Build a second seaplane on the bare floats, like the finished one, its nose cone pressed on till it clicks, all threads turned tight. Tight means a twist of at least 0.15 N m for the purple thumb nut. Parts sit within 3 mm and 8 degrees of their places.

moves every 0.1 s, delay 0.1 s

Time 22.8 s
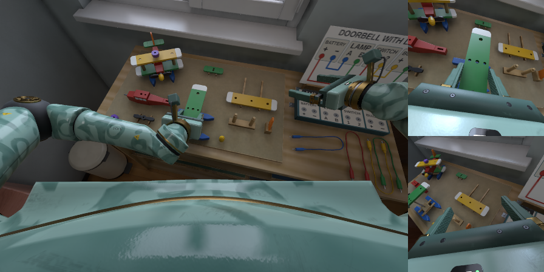C566 R578600335459557571587500549110e625572228 L489620321519563575597501475055e407574291

hold
L500500500
hold
L499501500
L499502500
L499502500
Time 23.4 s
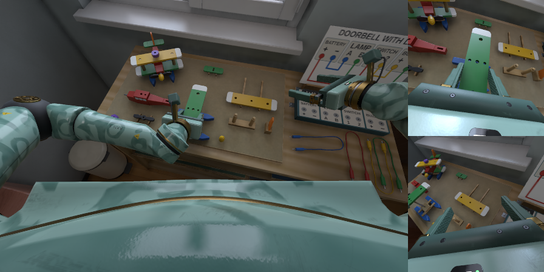C566 R578600335459557571587500549110e625572228 L489621322519564575597501475055e407574291

L500501499
hold
L500501499
hold
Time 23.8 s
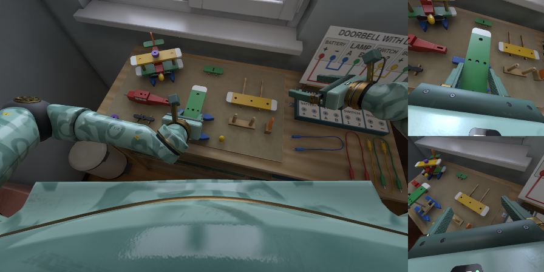C566 R578600335459557571587500549110e625572228 L489621321519564575597501475055e407574291

L500500500
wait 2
L499500500
hold
L500501500
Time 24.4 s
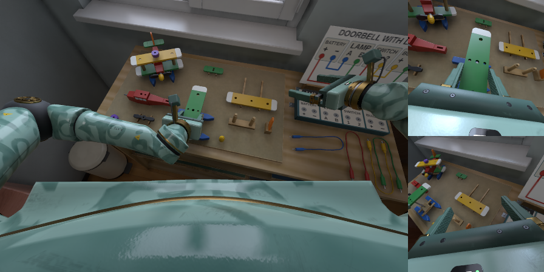C566 R578600335459557571587500549110e625572228 L489622321519564575597501475055e407574291

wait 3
L500499499
hold
L500501500
L500503500
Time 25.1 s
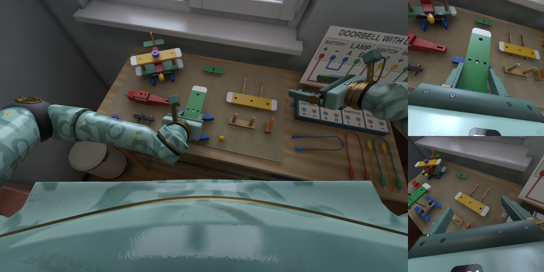C566 R578600335459557571587500549110e625572228 L489622321519564575597501475055e407575291

L500504499
L500504499
L499503500
L499502500
